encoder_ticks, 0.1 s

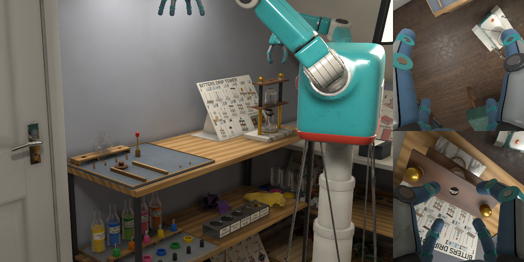R joints 64 103 -52 84 -76 102 123, 369 -604 1232, 0 0 -100, 54 84 0, 65, tips 0 -39 123, 39 0 123, 0 39 123, -39 0 123. L joints 139 32 -145 27 -18 115 -80, 504 239 1467, 0 0 -100, 1 -100 0, 126, tips 0 73 123, 73 0 123, 0 -73 123, -73 0 123. Torso joints 560. Base. Camera -172 1835 1493, 35 -91 -24, -93 -36 0
2780,3224,1456,2999,1186,3209,3450,65,0,-39,123,39,0,123,0,39,123,-39,0,123,3624,2415,396,2352,1842,3357,1135,126,0,73,123,73,0,123,0,-73,123,-73,0,123,560,0,0,2048

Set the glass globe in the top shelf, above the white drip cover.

2781,3220,1456,2997,1184,3211,3451,65,0,-39,123,39,0,123,0,39,123,-40,0,123,3620,2414,397,2346,1842,3360,1133,126,0,73,123,73,0,123,0,-73,123,-73,0,123,560,7,-1,2077
